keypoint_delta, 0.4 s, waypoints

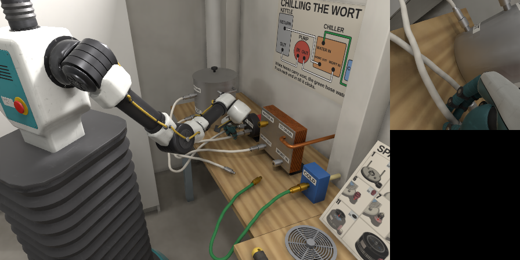R 135 672 1071, 28 94 21, -47 -6 88, 9, tips 15 33 125, 25 57 127, 7 56 126, -10 40 66, -21 39 59. Base. Camera 726, -3 51 86, 100 5 0

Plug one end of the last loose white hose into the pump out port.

R514495505496500507504501492t500502500i499496499m500493499r500500500l499500500 B500500500
